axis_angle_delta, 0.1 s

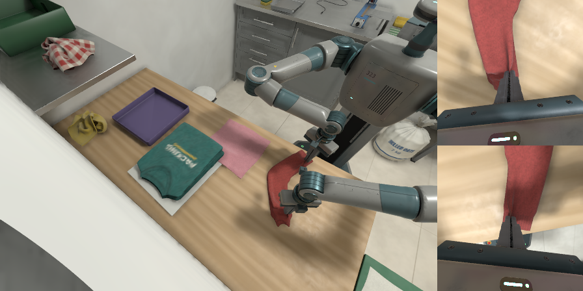R 416 -14 28, 0 0 -100, -10 -99 0, 3. L 682 87 26, 0 0 -100, -76 65 0, 3. Base. Camera 1041 104 839, -34 -45 -82, -79 62 -1

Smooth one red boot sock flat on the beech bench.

right position: 0.0 0.0 0.0; rotation: -0.25 -0.11 -0.96 0.1; gripper: 3.8
left position: 0.0 0.1 0.0; gripper: 3.8
base: 0.0 0.0 0.0
